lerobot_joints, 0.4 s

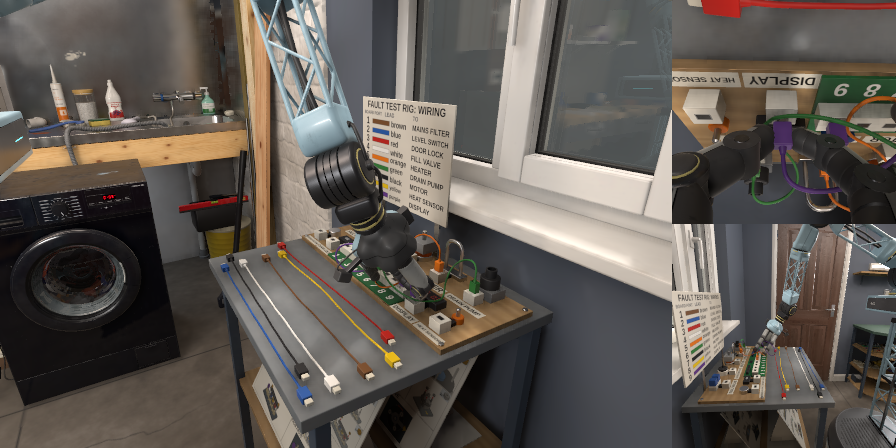R joints -5 61 -28 111 -51 -38 -40, 763 -170 65, 55 5 -83, -3 100 4, 9, tips 0 -18 175, 30 94 176, 0 14 177, -30 95 176. Torso joints 648. Base. Camera 354 -707 447, 40 84 -36, 90 -44 -2
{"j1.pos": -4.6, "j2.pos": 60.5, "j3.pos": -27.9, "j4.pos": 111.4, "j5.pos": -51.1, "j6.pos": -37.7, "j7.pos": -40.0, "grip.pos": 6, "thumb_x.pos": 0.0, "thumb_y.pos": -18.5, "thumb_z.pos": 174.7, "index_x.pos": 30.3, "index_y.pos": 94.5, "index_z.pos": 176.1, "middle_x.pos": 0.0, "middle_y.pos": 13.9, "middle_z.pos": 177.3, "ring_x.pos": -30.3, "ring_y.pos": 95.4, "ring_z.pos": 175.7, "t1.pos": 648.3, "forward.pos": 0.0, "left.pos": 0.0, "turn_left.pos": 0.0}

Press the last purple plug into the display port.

{"j1.pos": -4.6, "j2.pos": 61.5, "j3.pos": -27.8, "j4.pos": 110.8, "j5.pos": -50.7, "j6.pos": -37.7, "j7.pos": -40.1, "grip.pos": 0, "thumb_x.pos": 0.0, "thumb_y.pos": 1.6, "thumb_z.pos": 165.7, "index_x.pos": 30.3, "index_y.pos": 94.3, "index_z.pos": 176.1, "middle_x.pos": 0.0, "middle_y.pos": -17.5, "middle_z.pos": 160.7, "ring_x.pos": -30.3, "ring_y.pos": 95.7, "ring_z.pos": 175.5, "t1.pos": 648.0, "forward.pos": 0.0, "left.pos": 0.0, "turn_left.pos": 0.0}
